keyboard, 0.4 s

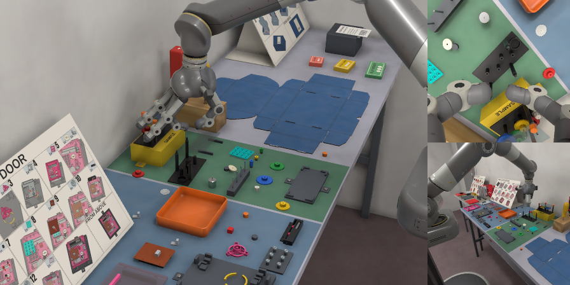R -47 868 1559, -5 100 0, -93 -5 -36, 16, tips 0 -21 158, 30 123 159, 0 18 160, -30 125 157. Base. Camera 1002, 1 50 86, 100 -1 0

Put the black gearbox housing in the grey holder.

> a35 f40 k1 e10
